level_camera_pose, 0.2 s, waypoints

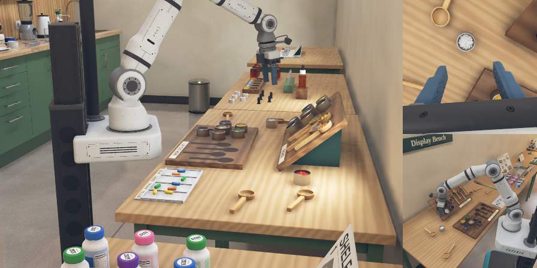R 270 344 2085, 11 99 4, 34 0 -94, 62. Base. Camera 541, 0 26 97, 100 1 0
R568586771511599504534500406062 B500500500

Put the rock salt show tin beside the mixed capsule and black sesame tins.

R570598774507600502523501403062
